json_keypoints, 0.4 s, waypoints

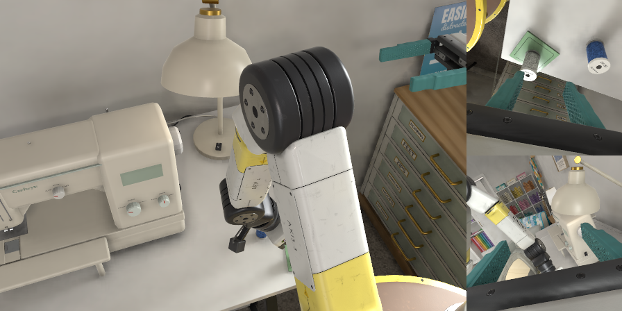R 497 -140 467, 14 99 -7, 96 -15 -23, 110. L 453 48 84, 10 -52 -85, 98 18 0, 62. Camera -38 377 1002, 62 -23 -75, -34 -94 2
{"right": {"points": [479.8, -258.3, 475.4, 434.1, -129.9, 481.9, 559.1, -149.7, 452.2]}, "left": {"points": [441.2, 110.4, 186.5, 493.1, 55.8, 84.6, 412.6, 40.9, 84.4]}}

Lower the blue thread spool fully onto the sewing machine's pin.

{"right": {"points": [479.7, -258.3, 475.5, 434.1, -129.8, 481.8, 559.1, -149.7, 452.3]}, "left": {"points": [465.7, 133.1, 185.8, 536.4, 107.1, 83.8, 470.8, 58.2, 83.7]}}
